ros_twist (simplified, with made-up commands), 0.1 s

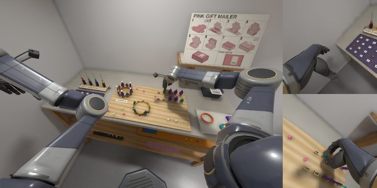R 623 -330 88, 0 1 -100, 92 -38 0, 22, tips 15 28 124, 24 65 126, 7 65 126, -10 40 66, -21 39 60. L 536 403 279, 0 1 -100, -64 -77 0, 96, tips 15 12 123, 21 -106 124, 4 -106 125, -13 -107 122, -28 -104 102. Base. Camera 114 -20 593, 68 -16 -71, -23 -97 0

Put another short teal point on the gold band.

right_twist: {linear: {x: 0.014, y: -0.021, z: -0.064}, angular: {x: 0.00, y: 0.00, z: 0.00}}
right_gripper: {position: 0.022}
right_thumb: {thumb_x: 0.000, thumb_y: 0.000, thumb_z: 0.000}
right_index: {index_x: 0.000, index_y: 0.000, index_z: 0.000}
right_middle: {middle_x: 0.000, middle_y: 0.000, middle_z: 0.000}
right_ring: {ring_x: 0.000, ring_y: 0.000, ring_z: 0.000}
right_little: {little_x: 0.000, little_y: 0.000, little_z: 0.000}
left_twist: {linear: {x: 0.000, y: 0.000, z: 0.000}, angular: {x: 0.00, y: 0.00, z: 0.00}}
left_gripper: {position: 0.096}
left_thumb: {thumb_x: 0.000, thumb_y: 0.000, thumb_z: 0.000}
left_index: {index_x: 0.000, index_y: 0.000, index_z: 0.000}
left_middle: {middle_x: 0.000, middle_y: 0.000, middle_z: 0.000}
left_ring: {ring_x: 0.000, ring_y: 0.000, ring_z: 0.000}
left_little: {little_x: 0.000, little_y: 0.000, little_z: 0.000}
cmd_vel: {linear: {x: 0.000, y: 0.000}, angular: {z: 0.00}}
